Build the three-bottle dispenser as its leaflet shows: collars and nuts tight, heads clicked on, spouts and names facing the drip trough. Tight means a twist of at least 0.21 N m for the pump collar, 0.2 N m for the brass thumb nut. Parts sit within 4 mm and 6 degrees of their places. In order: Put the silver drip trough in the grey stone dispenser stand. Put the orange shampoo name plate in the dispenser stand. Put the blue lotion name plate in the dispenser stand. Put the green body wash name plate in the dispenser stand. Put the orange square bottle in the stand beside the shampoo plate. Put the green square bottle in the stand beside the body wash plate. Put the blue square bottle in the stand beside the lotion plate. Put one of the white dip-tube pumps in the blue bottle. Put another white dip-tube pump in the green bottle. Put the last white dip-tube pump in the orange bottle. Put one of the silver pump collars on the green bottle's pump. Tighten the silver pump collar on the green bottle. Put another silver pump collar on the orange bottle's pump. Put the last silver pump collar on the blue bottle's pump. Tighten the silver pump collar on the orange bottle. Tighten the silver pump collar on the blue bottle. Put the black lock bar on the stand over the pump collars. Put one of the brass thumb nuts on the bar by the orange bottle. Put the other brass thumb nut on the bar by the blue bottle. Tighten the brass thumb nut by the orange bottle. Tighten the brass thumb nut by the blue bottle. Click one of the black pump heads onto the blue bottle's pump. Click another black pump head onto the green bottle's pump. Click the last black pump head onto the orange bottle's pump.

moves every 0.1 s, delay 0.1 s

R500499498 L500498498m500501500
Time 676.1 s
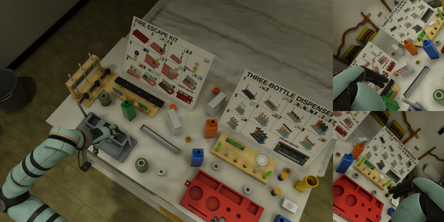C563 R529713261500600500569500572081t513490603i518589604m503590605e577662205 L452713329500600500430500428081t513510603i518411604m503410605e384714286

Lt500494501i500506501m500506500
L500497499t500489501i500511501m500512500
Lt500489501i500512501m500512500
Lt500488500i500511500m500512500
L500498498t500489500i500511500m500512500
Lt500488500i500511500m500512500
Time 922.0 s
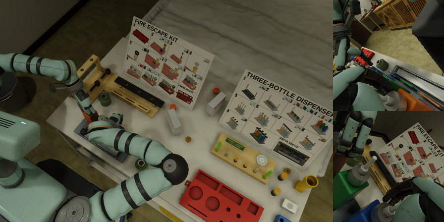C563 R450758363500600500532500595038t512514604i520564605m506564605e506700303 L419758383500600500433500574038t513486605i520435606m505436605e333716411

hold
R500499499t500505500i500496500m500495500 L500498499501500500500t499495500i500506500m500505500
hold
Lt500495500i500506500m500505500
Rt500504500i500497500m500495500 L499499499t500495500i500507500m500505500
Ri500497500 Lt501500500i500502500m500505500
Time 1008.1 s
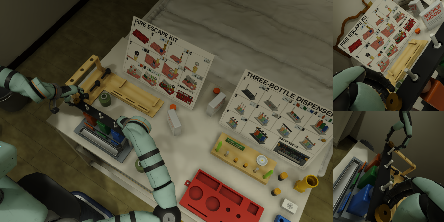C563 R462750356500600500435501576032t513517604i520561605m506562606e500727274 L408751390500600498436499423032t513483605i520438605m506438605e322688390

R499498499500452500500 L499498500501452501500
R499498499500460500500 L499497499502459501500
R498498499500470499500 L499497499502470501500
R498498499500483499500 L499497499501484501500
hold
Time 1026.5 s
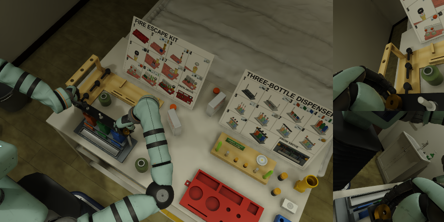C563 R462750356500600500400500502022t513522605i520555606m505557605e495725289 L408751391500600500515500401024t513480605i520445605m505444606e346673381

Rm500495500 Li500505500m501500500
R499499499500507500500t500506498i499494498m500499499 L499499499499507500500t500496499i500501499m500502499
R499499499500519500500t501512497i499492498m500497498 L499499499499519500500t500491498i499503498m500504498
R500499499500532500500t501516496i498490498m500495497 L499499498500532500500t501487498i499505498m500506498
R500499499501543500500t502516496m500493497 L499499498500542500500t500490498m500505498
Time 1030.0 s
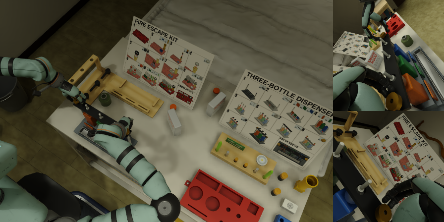C563 R461750356501600499532501595033t512516604i520562605m505562605e500713278 L408751391499600500401499515032t513483604i520438605m505438605e314699393

R500499500500450500500 L500498499500450499500
R500499499500451501500 L500498500501450500500
R500499500500451501500 L500498500501451500500
R500499500500450501500 L501498499501451500500e538478496
R499498499500450501500 L501497500501450500500
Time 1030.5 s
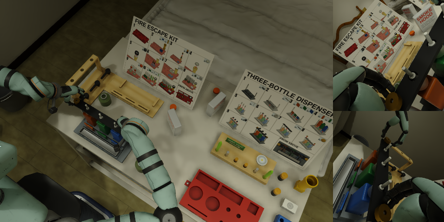C563 R462750356501600499442501581033t513517604i520562605m505562605e501723271 L408751391500600498430498429032t512483604i520438605m505438605e318688390

R499498499500450500500 L500497500502450500500
R499499499500453500500 L499498499502452501500e551473482
R499499499500461500500 L499498499501460501500
R498498499500471499500 L499497500501471501500
R498498500500485499500 L499497499501485501500
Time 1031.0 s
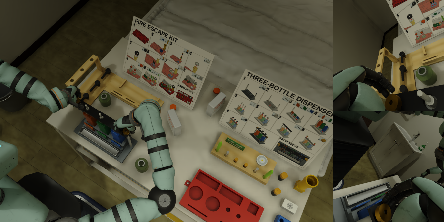C563 R462751356500600501400500506033t513517604i520562605m506562605e496725288 L408751391500600499511499401032t512483604i520438605m505438605e344673381

hold
hold
R499498499499500499500t500501500m500499500 L499498500i500501500m500501500
Rt500505500i500496500m500495500 Lt500495500i500505500m500505500
R499499499
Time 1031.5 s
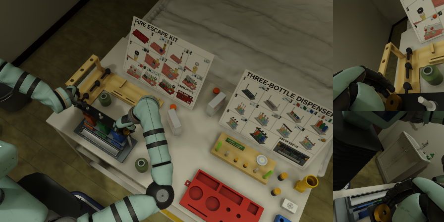C563 R462750356500600500400500502030t513518604i520561605m505560605e495725289 L408751391500600500515500401030t512482604i520440605m505440605e346672380

Rt500505500i500496500m500495500 Lt500495500i500505500m500505500
Rt500504500i500496500m500495500 Lt500501500i500505500m500505500
Rt500499500i500496500m500495500 Lt500501500i500505500m500505500
R499498499500502500500i500496500m500500499 L499499500500502500500i500505500m500505500
R499498499500512500500i500495500m500500499 L499499499500511500500i500505500m500500499
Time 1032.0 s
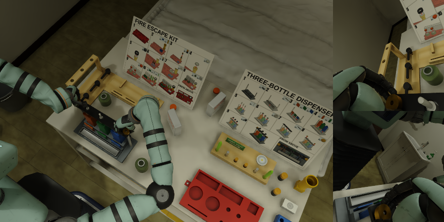C563 R462750356500600500400500502023t513520605i520556605m506555606e495725289 L408751391500600500514500401023t512481605i520446605m506446606e346672380

R499499499500524499500t500504499i500499500m500497499 L499499499500523500500t500498500i500502500m500501500
R499499499500536499500t501510498i499497499m500494499e509507477 L499499498500536500500t500492499i499502499m500503499
R499499500501546500500t501515496i499495498m499491497 L499499498499546500500t500486497i499505498m500507498
R500498500501550500500t501515496i499494498m499490497 L498499499499550500500t501483496i499508497m499509497
R500498500501550500500i499494498 L498499499500550499500t500485496m499509496
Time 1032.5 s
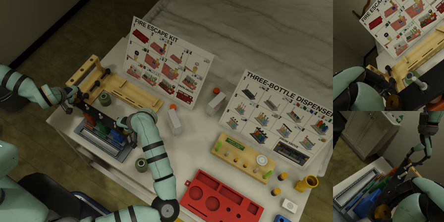C563 R462751356501600499427502568019t513523604i520554605m505555605e500725275 L408751391499600499446499416020t514479605i520447606m506446606e326684389

R500498500501550500500 L498499499500550499500t500485496i498510497m499510496
R500498499501550500500 L498499499500550500500
R500499499501550500500m500491496 L498499500499550499500t499486496
R500499499501550500500 L498499500499550499500
R500498499501550500500 L498499501500550499500
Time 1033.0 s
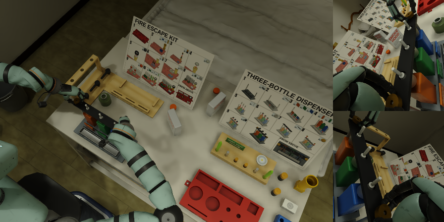C563 R462751356500600499504501600019t514523604i520554605m505555606e502717271 L408751390499600500401499486019t514478604i520447606m505446606e313693391

R499498499501550499500 L498499501500550500500
R499498500500550499500 L499499500499550500500e522520509
R499498500500548499500 L499499500499549500500
R499498499500540499500 L499499500499541500500t497486496
R500498499500530499500 L499499500499530500500
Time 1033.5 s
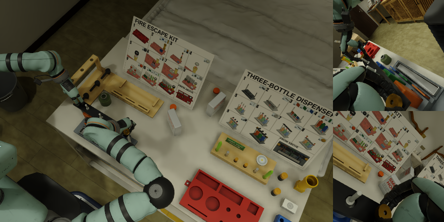C563 R462751356500600500586500551019t513523604i520554605m506555605e493700290 L408751390500600500435500576019t514478604i520447606m505446606e323705395

R500498499500517499500 L500499500500516500500
Rt499509498i499497499m499493497
L500499499500501500500
hold
Rt499512497i499495499m500492497
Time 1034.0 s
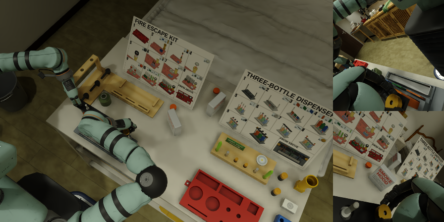C563 R462751356501600500592499538019t513522604i520554605m505554605e490696293 L407751390500600500447501585019t513478604i520448606m505446606e326707396

Rt499514496m500491497 L500499499
hold
hold
hold
Rt499511497m500492497 Lt498488497i499508497m500508497
Rt500505499i500498500m500497499 L500498500500499501500t499495499i500503499m500504499
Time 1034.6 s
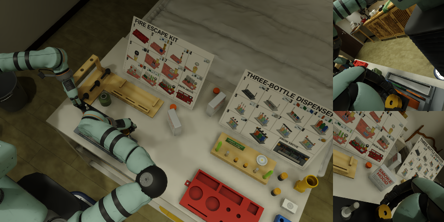C563 R462751356501600500592499538019t513523604i520554605m505555606e490696293 L407751390500600500447501585019t513478604i520448606m505446606e326707396

R499498498500499500500t500499500i500501500m500501500 Lt500501500i500499500m500499500
R499498498500496500500t500499500 L500499500500497500500
R500499499500487500500t500498500i500502500m500502500 L500499500500487500500t500502500i499498500m500499500
R500499499499476500500t499498500i500502500m500502500 L500498500500476500500t500502500i499498500m500498500
R499499498499464501500t499496500i500505500m500505500 L500498499501464500500t500505500i499496500m500496500
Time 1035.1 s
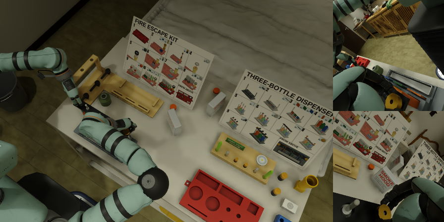C563 R462751356501600500588499547023t513521604i520556605m506556606e492698291 L408751390500600500439500579023t513480604i520445606m505444606e325706396

R499499498500455501500t499495500i500505500m500505500 L500499499500454500500t500504500i500492499m500493499
R500499499501451500500t500497500m500504499 L500498499500451500500t500502500i500493499e480478491
R501499499500450500500t500499500 L500498499500450499500i500496499m500497499
R501498499500450501500i500501500 L500498499500450499500i500499500m501500500
R500498499501450501500 L500497499500450499500i500501500m500501500
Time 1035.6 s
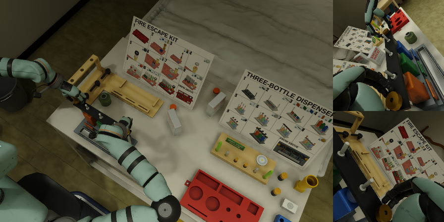C563 R461751356501600499525501597032t513517604i520561605m506562605e500713274 L408751391499600500400499508034t513484604i520437605m505437605e313696392

R500499499501450501500 L501498499500450499500m500501500
R500499500500450501500m500499500 L501498499500450499500i500501500
R500499500500450501500 L500498499501450499500e538477495
R499499500500450501500 L500498500501450500500
R499499499500451500500 L500498499501450500500
